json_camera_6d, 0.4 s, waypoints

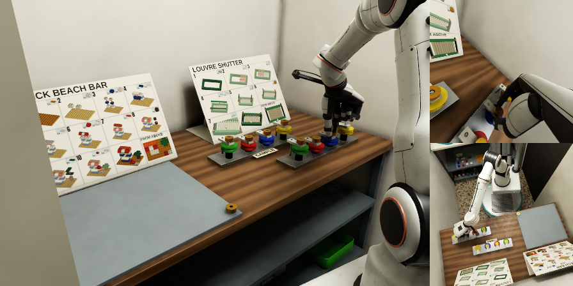R 404 -44 1150, 1 91 41, 66 -32 68, 15, tips 18 42 176, 27 92 178, 9 63 99, -14 59 88, -31 58 80. Base. Camera 1330, -1 -91 -41
{"arm": {"position": [0.404, -0.044, 1.150], "rotation": [-0.748, -0.265, 0.608, 0.663, -0.318, 0.677], "gripper": 0.015, "thumb": [0.018, 0.042, 0.176], "index": [0.027, 0.092, 0.178], "middle": [0.009, 0.063, 0.099], "ring": [-0.014, 0.059, 0.088], "little": [-0.031, 0.058, 0.080]}, "base": [0.000, 0.000, 0.000]}

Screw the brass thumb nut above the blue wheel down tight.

{"arm": {"position": [0.404, -0.044, 1.150], "rotation": [-0.748, -0.265, 0.608, 0.663, -0.318, 0.677], "gripper": 0.000, "thumb": [0.007, 0.056, 0.177], "index": [0.038, 0.079, 0.177], "middle": [0.009, 0.063, 0.098], "ring": [-0.014, 0.059, 0.088], "little": [-0.030, 0.058, 0.080]}, "base": [0.000, 0.000, 0.000]}
